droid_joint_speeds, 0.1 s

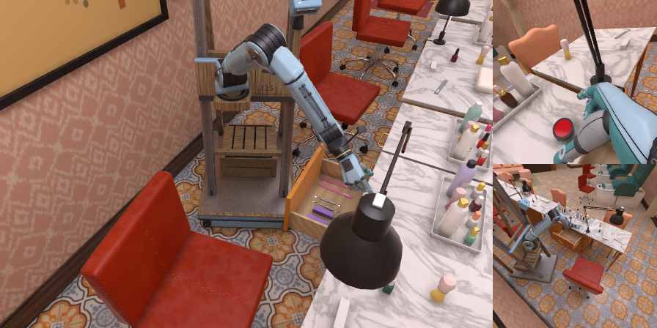R joints -21 48 32 110 29 -38 21, 741 464 298, 8 74 -67, 99 -11 -1, 72, tips 15 -12 123, 15 106 124, 6 44 75, -10 40 71, -22 38 64. Torso joints 523. Camera 1592 71 1201, -72 -4 -69, -4 100 -1

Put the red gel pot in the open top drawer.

[-0.02, 0.03, -0.01, -0.03, 0.00, -0.01, -0.01, 0.27, 0.000, 0.000, 0.000, 0.000, -0.045, 0.010, 0.000, 0.000, 0.000, -0.002, 0.005, -0.017, 0.000, 0.000, 0.000, 0.000]
